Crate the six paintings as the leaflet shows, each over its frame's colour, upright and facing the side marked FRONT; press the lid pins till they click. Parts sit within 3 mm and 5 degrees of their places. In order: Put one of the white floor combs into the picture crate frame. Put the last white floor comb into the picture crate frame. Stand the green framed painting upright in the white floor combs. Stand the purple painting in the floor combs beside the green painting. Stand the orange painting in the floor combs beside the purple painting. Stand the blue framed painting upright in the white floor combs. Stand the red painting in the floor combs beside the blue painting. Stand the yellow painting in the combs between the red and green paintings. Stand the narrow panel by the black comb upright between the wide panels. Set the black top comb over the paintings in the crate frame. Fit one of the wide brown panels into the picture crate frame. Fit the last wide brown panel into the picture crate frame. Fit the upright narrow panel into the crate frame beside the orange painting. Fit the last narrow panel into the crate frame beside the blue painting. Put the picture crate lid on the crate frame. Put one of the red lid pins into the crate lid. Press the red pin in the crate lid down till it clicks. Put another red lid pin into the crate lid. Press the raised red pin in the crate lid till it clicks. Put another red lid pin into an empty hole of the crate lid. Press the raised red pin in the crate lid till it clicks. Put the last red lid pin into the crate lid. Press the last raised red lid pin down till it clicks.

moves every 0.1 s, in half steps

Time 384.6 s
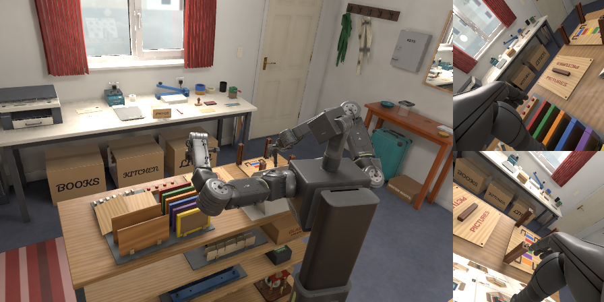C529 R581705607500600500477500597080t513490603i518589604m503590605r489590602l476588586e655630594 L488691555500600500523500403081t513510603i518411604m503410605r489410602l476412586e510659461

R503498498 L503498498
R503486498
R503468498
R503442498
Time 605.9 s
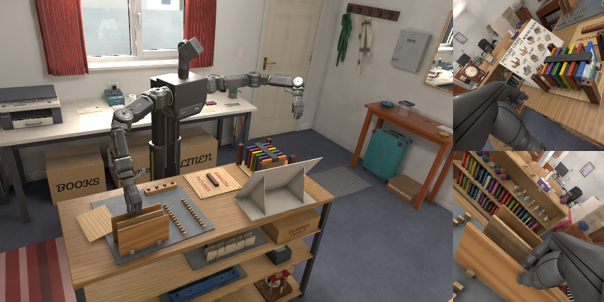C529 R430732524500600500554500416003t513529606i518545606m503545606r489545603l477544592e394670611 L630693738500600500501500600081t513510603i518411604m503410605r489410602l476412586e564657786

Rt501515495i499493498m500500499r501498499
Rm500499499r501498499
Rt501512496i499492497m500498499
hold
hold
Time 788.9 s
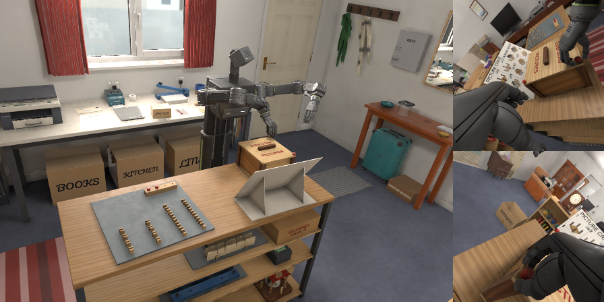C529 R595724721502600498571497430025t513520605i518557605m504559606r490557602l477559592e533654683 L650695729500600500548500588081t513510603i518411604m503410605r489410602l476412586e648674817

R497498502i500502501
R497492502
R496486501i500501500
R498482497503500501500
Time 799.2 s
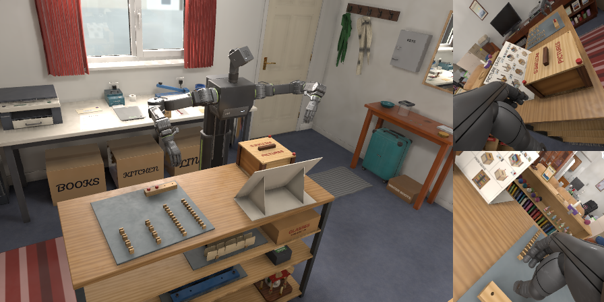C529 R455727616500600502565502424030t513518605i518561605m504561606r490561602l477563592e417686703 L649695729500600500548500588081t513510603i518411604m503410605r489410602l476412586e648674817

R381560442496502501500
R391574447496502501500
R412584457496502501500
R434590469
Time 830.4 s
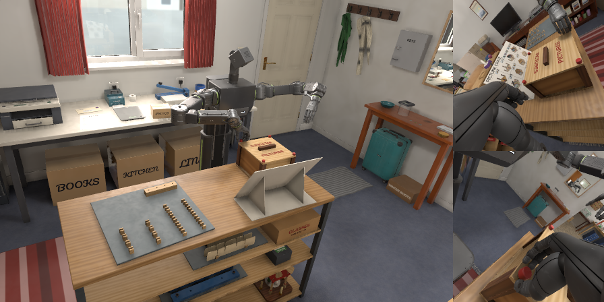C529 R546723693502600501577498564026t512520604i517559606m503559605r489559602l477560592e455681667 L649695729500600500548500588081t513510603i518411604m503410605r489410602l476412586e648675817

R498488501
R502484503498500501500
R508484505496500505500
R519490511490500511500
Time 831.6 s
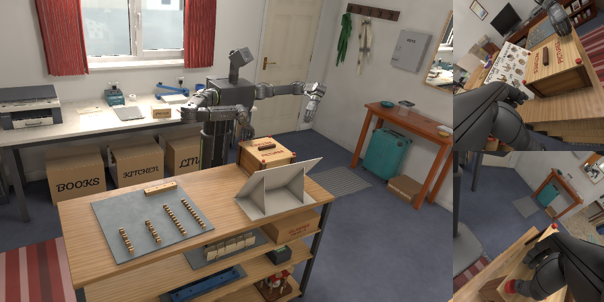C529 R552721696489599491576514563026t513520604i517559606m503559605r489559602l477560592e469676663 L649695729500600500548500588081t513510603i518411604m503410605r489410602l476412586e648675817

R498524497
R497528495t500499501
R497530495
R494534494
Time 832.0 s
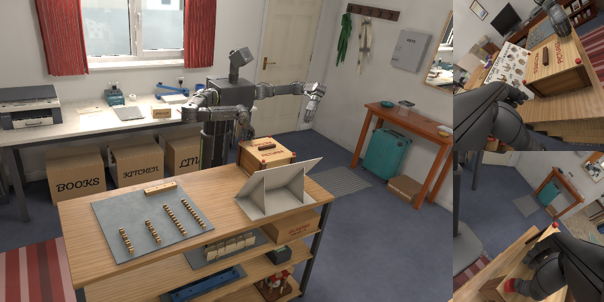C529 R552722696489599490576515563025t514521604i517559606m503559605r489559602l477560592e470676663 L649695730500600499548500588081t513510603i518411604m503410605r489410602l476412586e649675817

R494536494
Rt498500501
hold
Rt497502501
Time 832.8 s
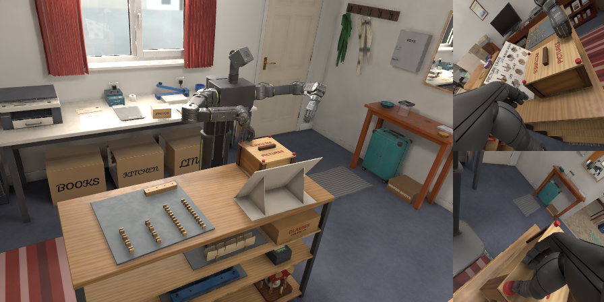C529 R552723696488599490576516563028t513518605i517559606m503559605r489559602l477560592e470677663 L649695730500600500548500588081t513510603i518411604m503410605r489410602l476412586e649675817

hold
Rt497505500
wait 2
Rt497506499
hold
Rt496506499
R495522496
R497502499503500498500t496507499
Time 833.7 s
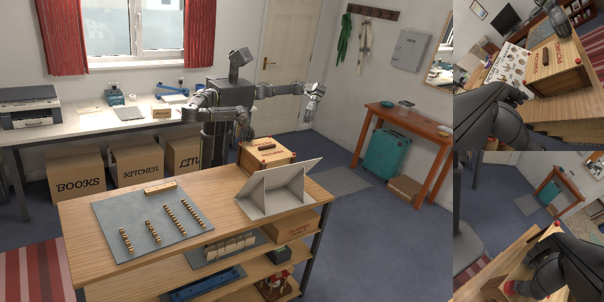C529 R552723696488599490576516563027t513519605i517559606m503559605r489559602l477560592e470677663 L649695730500600500548500588081t513510603i518411604m503410605r489410602l476412586e649675817

R496476505502500499500e497476502
R493444514
R484414530t500499500i500501500m500501500r500501500l500501500
R472396549t503490501i500506500m500507500r500507500l500507500
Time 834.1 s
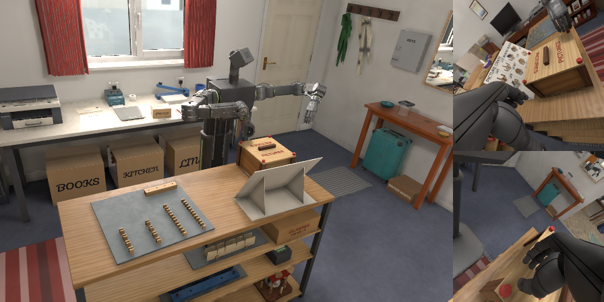C529 R551714698488599490576515563023t510524604i517559606m503559605r489560602l477561592e469672663 L650695729500600500548500588081t513510603i518411604m503410605r489410602l476412586e649676817

R462392563t503484501i500512500m500512500r500512500l500512500
R459404562t502481500i500515500m500515500r500515500l501513500
R464420555
R474448536
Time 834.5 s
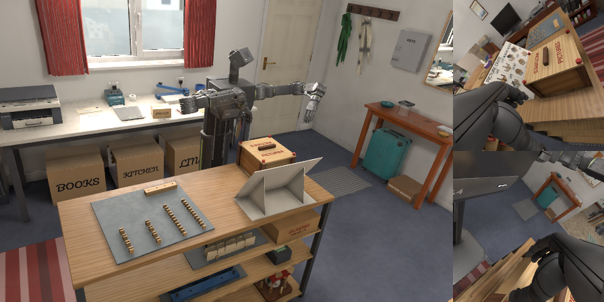C529 R545699708488599490576515563057t512505605i517574606m503574605r489575602l477575592e468664665 L649695729500600500548500588081t513510603i518411604m503410605r489410602l476412586e649676817

Rl500503499
R492492510
hold
hold
R497502502498500501500
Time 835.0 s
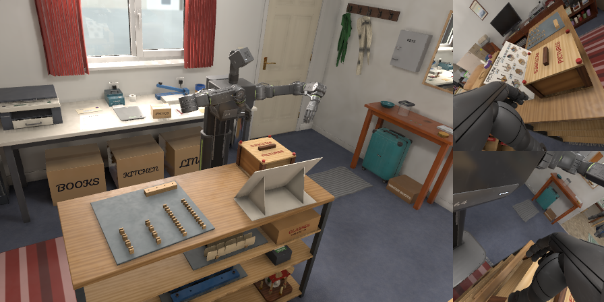C529 R544697709488599490576515563059t512503604i517575606m503575605r489576602l477578591e467662666 L650695729500600500548500588081t513510603i518411604m503410605r489410602l476412586e649676817

hold
hold
hold
hold
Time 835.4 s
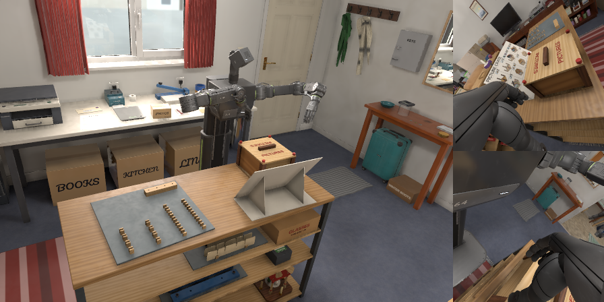C529 R544697709488599490576516563059t512503604i517575606m503575605r489576602l477578591e468662666 L650695729500600500548500588081t513510603i518411604m503410605r489410602l476412586e649676817

hold
hold
hold
hold
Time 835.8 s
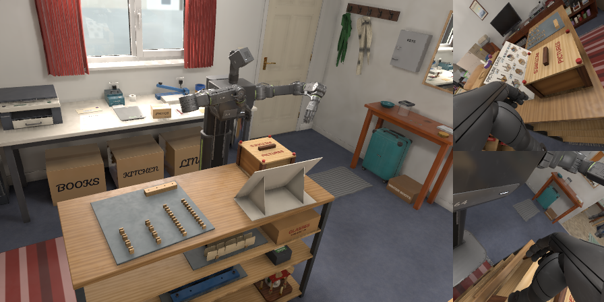C529 R544697709488599490576516563059t512503604i517575606m503575605r489576602l477578591e468662666 L650695729500600500548500588081t513510603i518411604m503410605r489410602l476412586e649676817

hold
hold
hold
hold
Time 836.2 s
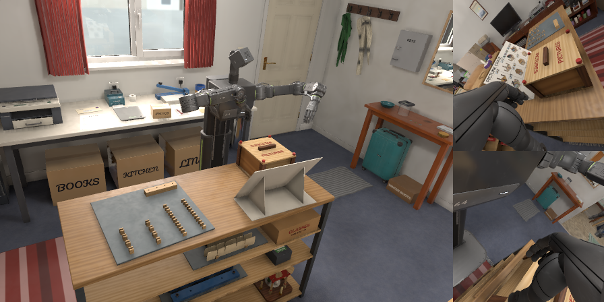C529 R544697709488599490576516563059t512503604i517575606m503575605r489576602l477578591e468662666 L650695729500600500548500588081t513510603i518411604m503410605r489410602l476412586e649676817

done
